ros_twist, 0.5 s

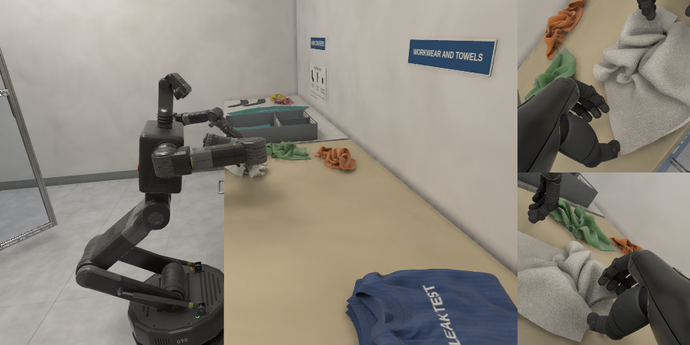R 395 116 876, 33 17 -93, 82 42 37, 41, tips 15 19 124, 21 75 125, 4 75 125, -13 76 122, -28 78 110. L 387 318 868, -1 0 -100, -88 47 1, 42, tips 15 -19 124, 21 -75 125, 4 -75 125, -12 -76 121, -27 -78 109. Base. Camera 175 -1475 1458, 17 91 -37, 98 -21 -6

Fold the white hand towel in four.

right_twist: {linear: {x: -0.002, y: 0.009, z: -0.058}, angular: {x: 0.03, y: -0.05, z: 0.02}}
right_gripper: {position: 0.042}
right_thumb: {thumb_x: 0.000, thumb_y: 0.000, thumb_z: 0.000}
right_index: {index_x: 0.000, index_y: 0.000, index_z: 0.000}
right_middle: {middle_x: 0.000, middle_y: 0.000, middle_z: 0.000}
right_ring: {ring_x: 0.000, ring_y: 0.000, ring_z: 0.000}
right_little: {little_x: 0.000, little_y: 0.000, little_z: 0.000}
left_twist: {linear: {x: -0.002, y: -0.002, z: -0.062}, angular: {x: -0.02, y: 0.00, z: -0.02}}
left_gripper: {position: 0.042}
left_thumb: {thumb_x: 0.000, thumb_y: 0.000, thumb_z: 0.000}
left_index: {index_x: 0.000, index_y: 0.000, index_z: 0.000}
left_middle: {middle_x: 0.000, middle_y: 0.000, middle_z: 0.000}
left_ring: {ring_x: 0.000, ring_y: 0.000, ring_z: 0.000}
left_little: {little_x: 0.000, little_y: 0.000, little_z: 0.000}
cmd_vel: {linear: {x: 0.000, y: 0.000}, angular: {z: 0.000}}
